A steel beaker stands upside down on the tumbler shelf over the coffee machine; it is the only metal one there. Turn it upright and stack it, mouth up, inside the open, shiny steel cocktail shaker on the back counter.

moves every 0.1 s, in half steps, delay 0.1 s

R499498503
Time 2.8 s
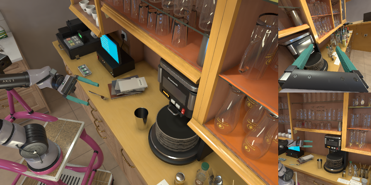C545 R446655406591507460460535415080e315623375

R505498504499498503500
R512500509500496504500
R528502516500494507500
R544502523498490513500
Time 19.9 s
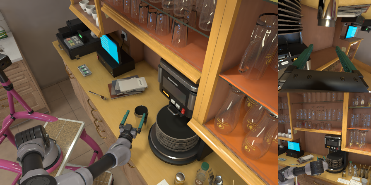C545 R487721436530499595405501530080e414672312

hold
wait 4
R500500504
hold
R498498504
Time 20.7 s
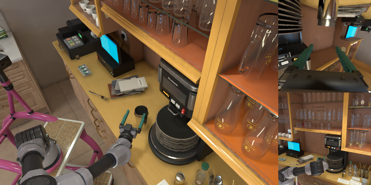C545 R488721436530499595405501530080e414672312

hold
hold
hold
hold
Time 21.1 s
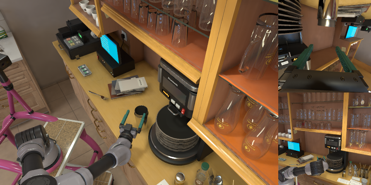C545 R488721436530499595405501530080e414673312

hold
hold
hold
hold
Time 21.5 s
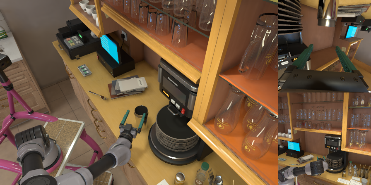C545 R488721436530499595405501530080e414672312

hold
hold
hold
hold
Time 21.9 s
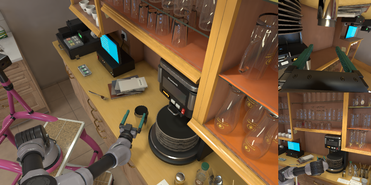C545 R488721436530499595405501530080e414672312

done
